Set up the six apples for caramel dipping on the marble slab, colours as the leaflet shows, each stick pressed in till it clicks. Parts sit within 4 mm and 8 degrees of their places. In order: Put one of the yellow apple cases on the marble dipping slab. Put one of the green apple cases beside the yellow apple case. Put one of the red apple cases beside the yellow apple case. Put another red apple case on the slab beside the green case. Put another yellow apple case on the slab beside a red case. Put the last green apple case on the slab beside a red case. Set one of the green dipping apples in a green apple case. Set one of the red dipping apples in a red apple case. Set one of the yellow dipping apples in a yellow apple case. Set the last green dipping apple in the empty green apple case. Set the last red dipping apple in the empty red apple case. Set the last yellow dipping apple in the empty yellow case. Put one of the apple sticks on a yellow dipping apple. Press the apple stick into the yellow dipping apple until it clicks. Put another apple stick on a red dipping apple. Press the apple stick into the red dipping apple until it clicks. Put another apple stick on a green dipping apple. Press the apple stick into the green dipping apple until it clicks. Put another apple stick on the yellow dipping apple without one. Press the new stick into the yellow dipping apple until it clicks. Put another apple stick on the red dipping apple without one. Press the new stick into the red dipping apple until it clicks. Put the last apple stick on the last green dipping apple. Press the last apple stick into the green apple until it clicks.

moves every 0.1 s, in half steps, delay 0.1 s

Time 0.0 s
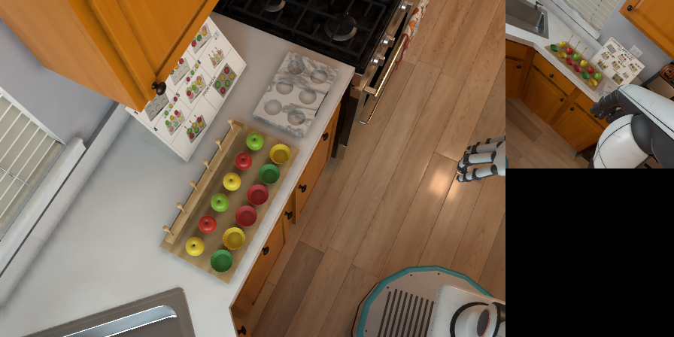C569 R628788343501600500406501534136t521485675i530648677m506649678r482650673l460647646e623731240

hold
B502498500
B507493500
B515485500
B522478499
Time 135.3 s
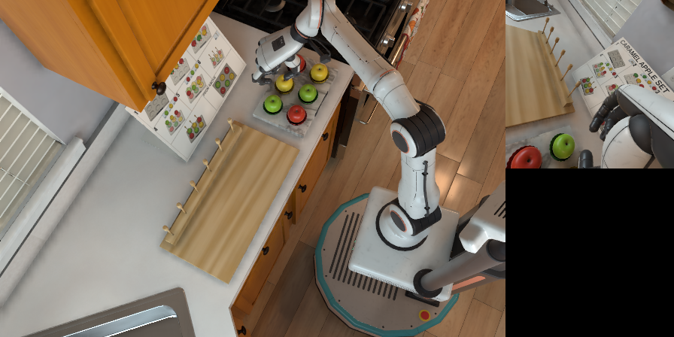C569 R492825445501600500402501480018t524538655i524592657m509562605r486557594l470556585e576762368

R446498462501502503500t500501500
R446498462t500501500
R446496462501502503500t500499499i500497499l500500499
R446496462t501502499i501495498m500500497r500501497l500500497
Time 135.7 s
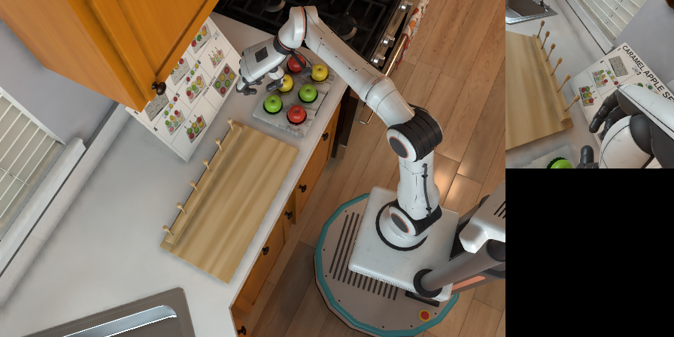C569 R478825435501600500402501481013t524542655i524591657m509562605r486557594l470556585e573761365

R446498462499502502500t500501500i500500499m500500501r500501500l500499500
R447498463499504502500r500500501l500500501
R447498463i500502501
R447498463
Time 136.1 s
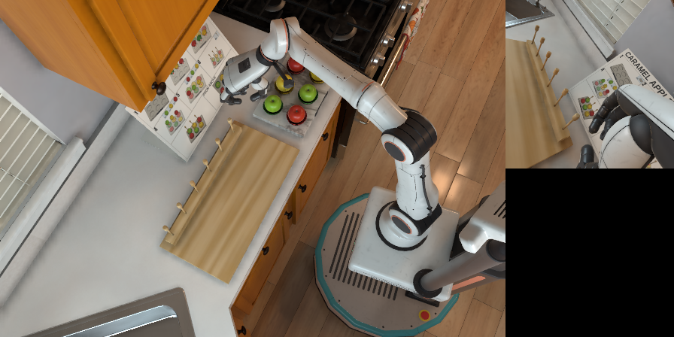C569 R467825428501600500401501483011t524543654i525590656m509561605r486557593l470555584e570762364

R448502465502502501500
R457518470
R470534479501502503500
R485536490
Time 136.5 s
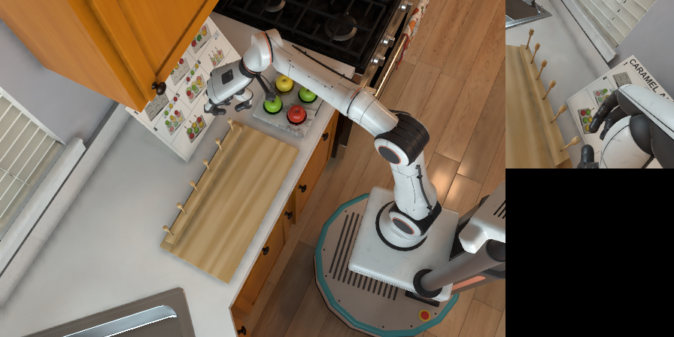C569 R455828420501600500401501484012t524543654i525591657m509561606r486557594l469556585e566763363

R497524496
R504512500
hold
hold
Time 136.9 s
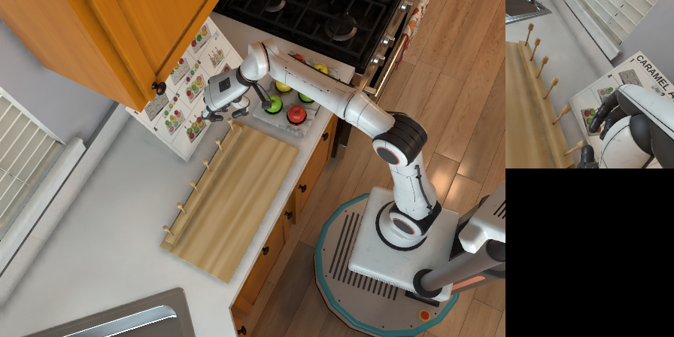C569 R454833419500600500401500485012t524543654i525591657m509561606r486557594l469556585e566763363

hold
hold
hold
R504498500
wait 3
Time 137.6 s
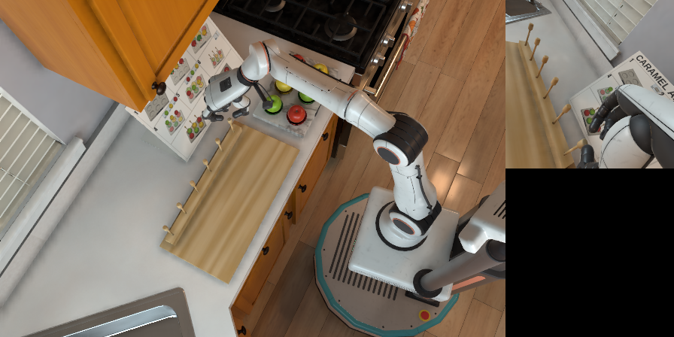C569 R454833419500600500401500485012t524543654i525591657m509561606r486557594l469556585e566763363

R503516499
R501532498
R500534500
R503524499
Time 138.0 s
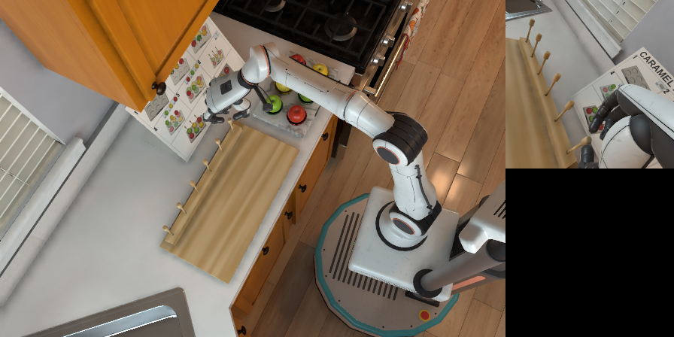C569 R454838419500600500401500485012t524543654i525591657m509561606r486557594l469556585e566763363

hold
R503500499
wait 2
R503500499t500503500i500497500
R503502499t500505500i500495500
